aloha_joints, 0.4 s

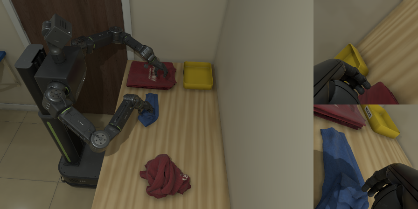R joints 62 33 -75 109 49 -67 33, 494 -23 82, -4 -4 -100, 75 65 -5, 44, tips 12 11 104, 18 68 105, 3 68 105, -10 68 102, -23 70 92. L joints 70 59 -74 104 52 -65 50, 576 264 132, 0 0 -100, -100 0 0, 37, tips 13 -15 104, 17 -64 105, 3 -64 105, -10 -64 103, -23 -67 91. Torso joints 706. Base. Camera 641 -968 1265, -5 65 -76, 100 8 1
[1.219, 1.023, -1.292, 1.817, 0.909, -1.133, 0.868, 0.46, 0.013, -0.015, 0.104, 0.017, -0.064, 0.105, 0.003, -0.064, 0.105, -0.010, -0.064, 0.103, -0.023, -0.067, 0.091, 1.076, 0.584, -1.303, 1.900, 0.863, -1.171, 0.570, 0.55, 0.012, 0.011, 0.104, 0.018, 0.068, 0.105, 0.003, 0.068, 0.105, -0.010, 0.068, 0.102, -0.023, 0.070, 0.092, 0.706, 0.000, 0.000, 0.000]

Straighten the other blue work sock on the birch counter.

[1.219, 1.022, -1.293, 1.814, 0.909, -1.133, 0.867, 0.46, 0.013, -0.015, 0.104, 0.017, -0.064, 0.105, 0.003, -0.065, 0.105, -0.011, -0.065, 0.103, -0.023, -0.066, 0.092, 1.053, 0.724, -1.263, 2.073, 0.859, -1.159, 0.600, 0.55, 0.012, 0.011, 0.104, 0.018, 0.068, 0.105, 0.003, 0.069, 0.105, -0.010, 0.069, 0.102, -0.023, 0.070, 0.092, 0.706, 0.000, 0.000, 0.000]
